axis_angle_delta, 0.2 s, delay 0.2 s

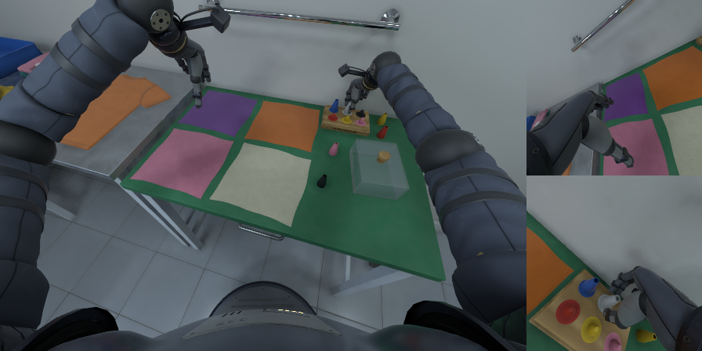R 782 -347 816, 0 0 -100, 99 -16 0, 30, tips 15 24 124, 23 69 125, 6 69 125, -10 41 65, -22 39 59. L 600 147 994, 0 0 -100, -100 0 0, 96, tips 15 12 123, 21 -106 124, 4 -106 125, -13 -107 122, -28 -104 102. Base. Head -1 54. Camera 124 -1 1270, 59 -1 -81, -2 -100 0

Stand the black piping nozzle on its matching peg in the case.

right position: 0.0 0.0 1.3; gripper: 3.0; thumb: 0.0 -0.1 0.0; index: 0.0 0.0 0.0; middle: 0.0 0.0 0.0; ring: 0.0 -0.1 0.1; little: 0.0 0.0 0.0
left position: 0.0 0.0 0.0
base: 0.0 0.0 0.0
